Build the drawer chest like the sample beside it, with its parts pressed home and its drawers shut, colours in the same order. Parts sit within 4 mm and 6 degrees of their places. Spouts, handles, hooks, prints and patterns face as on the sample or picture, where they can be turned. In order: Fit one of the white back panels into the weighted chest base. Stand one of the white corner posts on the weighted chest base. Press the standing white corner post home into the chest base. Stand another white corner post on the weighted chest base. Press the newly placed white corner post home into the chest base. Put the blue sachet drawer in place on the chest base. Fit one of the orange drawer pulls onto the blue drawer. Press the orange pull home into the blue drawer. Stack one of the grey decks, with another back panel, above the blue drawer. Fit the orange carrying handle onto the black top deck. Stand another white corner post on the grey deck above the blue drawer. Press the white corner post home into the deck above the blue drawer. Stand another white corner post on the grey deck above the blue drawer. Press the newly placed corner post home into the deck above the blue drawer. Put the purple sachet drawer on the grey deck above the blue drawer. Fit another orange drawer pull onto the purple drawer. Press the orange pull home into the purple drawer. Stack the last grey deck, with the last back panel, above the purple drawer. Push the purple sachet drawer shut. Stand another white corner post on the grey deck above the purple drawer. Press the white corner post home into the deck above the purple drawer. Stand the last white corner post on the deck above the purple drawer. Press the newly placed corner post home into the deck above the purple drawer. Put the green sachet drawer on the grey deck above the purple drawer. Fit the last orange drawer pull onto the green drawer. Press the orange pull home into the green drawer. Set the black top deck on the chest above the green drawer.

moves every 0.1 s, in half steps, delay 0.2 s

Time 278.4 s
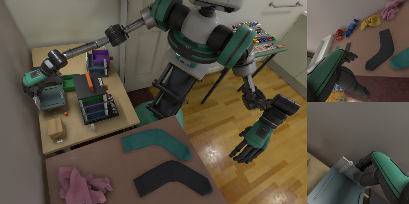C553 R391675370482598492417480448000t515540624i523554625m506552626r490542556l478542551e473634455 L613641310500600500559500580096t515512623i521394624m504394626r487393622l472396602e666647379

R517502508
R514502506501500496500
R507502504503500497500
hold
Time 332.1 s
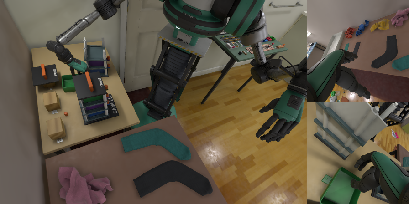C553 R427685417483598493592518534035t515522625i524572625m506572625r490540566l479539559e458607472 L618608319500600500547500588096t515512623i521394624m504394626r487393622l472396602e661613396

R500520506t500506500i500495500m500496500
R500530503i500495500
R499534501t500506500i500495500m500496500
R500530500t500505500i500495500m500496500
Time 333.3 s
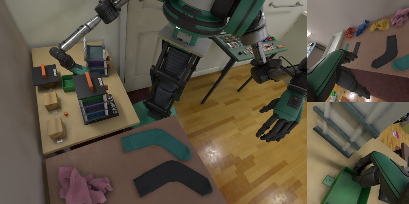C553 R427694418484598494593517534005t515538625i524556626m506560626r490540566l479539559e460609467 L618608319500600500547500588096t515512623i521394624m504394626r487393622l472396602e661613396

Rm500494500
Rt500507498i499495499m500498499
Rt501514495i498492498m500497497r500500498l500500498
Rt502521493i498489497m499495496r500500497
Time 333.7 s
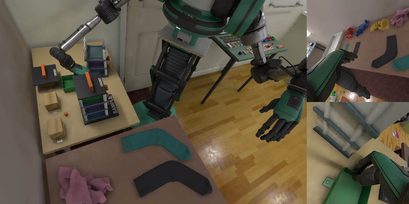C553 R427694418484598494593517534001t515538625i524554626m506553626r490540566l479539559e460609467 L618608319500600500547500588096t515512623i521394624m504394626r487393622l472396602e661613396

Rt502521492i497489495m499493496l501500497
R500496500i498493497r500500497
R500478500t503520492m500492496r500500497l501501498
R500456500500502500500i498491496l500501498
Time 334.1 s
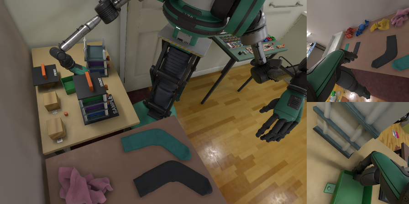C553 R427694418484598494593517534000t514540625i524551626m506555625r490540563l479539557e460609467 L618608319500600500547500588096t515512623i521394624m504394626r487393622l472396602e661613396

R500434500499504499500i497490496r500500497l500500498
R500418497499508499500l500500498
R503418492501518499500r500501497l500501498
R507430484501530499500
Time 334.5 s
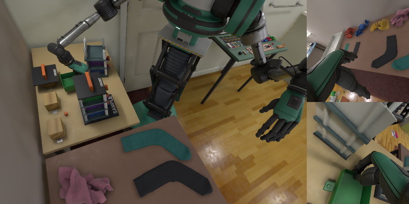C553 R427683417484599494593517532000t515540625i524552626m507555625r491540559l479540554e457606474 L618608319500600500547500588096t515512623i521394624m504394626r487393622l472396602e661613396

R507448479501536499500
R506464480501538499500t503519493r499501499l500501498
R508470480500536497500
R511470480500536497500
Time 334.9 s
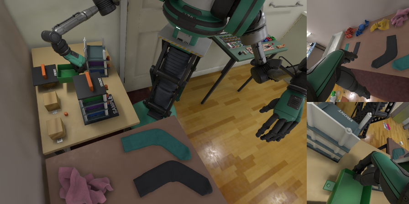C553 R428670414484599499598516511000t515540625i524552626m507555625r491541557l479541552e456604476 L618608319500600500547500588096t515512623i521394624m504394626r487393622l472396602e661613396

R514466480501536499500t504519493r500501499
R516464482501538499500
R518460482500538497500
R521456482500536497500
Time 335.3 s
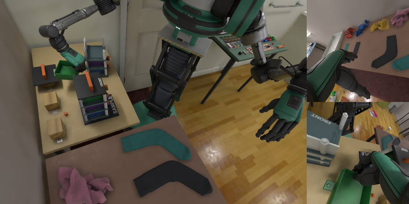C553 R430663410486599504598515484000t515540625i524552626m507555625r490542556l478542551e456604478 L618608319500600500547500588096t515512623i521394624m504394626r487393622l472396602e661613396

R524450482500536500500
R527448482500538500500
R530444482500538497500
R530442484500536497500
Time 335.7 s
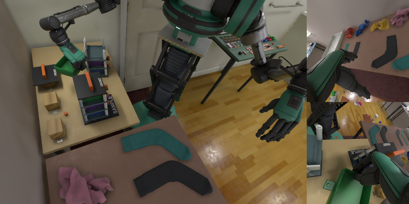C553 R435653406488599508590514458000t515540625i524552626m507555625r490542556l478542551e456604483 L618608319500600500547500588096t515512623i521394624m504394626r487393622l472396602e661613396

R530446493500536497500
R530450501499538499500
R527454516499538499500
R523460528500536497500
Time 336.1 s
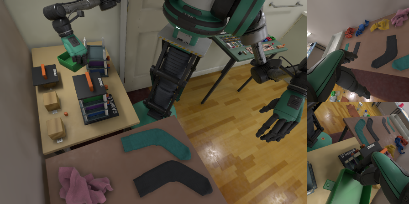C553 R441642404493599511575513435000t515540625i524552626m507555625r490542556l478542551e456603489 L618608319500600500547500588096t515512623i521394624m504394626r487393622l472396602e661613396

R520468542500536497500
R517474554499538499500
R514480568499538499500
R513488581500536497500
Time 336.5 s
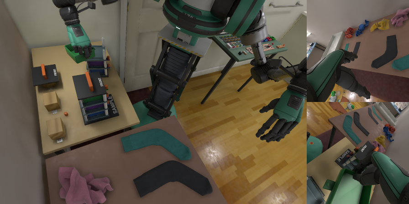C553 R446634411497599512554511416000t515540625i524552626m507555625r490542556l478542551e459600503 L618608319500600500547500588096t515512623i521394624m504394626r487393622l472396602e661613396

R509496593500536497500
R504504598501536499500
R504520586501530499500
R504536566501522499500
